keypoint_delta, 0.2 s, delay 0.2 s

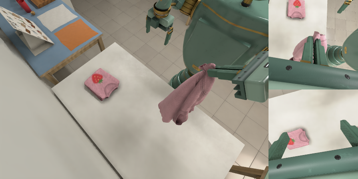R 104 485 518, 0 100 0, 71 0 -71, 110. L 206 297 186, -45 71 54, 77 0 64, 4. Base. Camera 948, -2 91 42, 100 2 0

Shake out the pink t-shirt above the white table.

R500500500 L500500500497500497504500503 B500500500
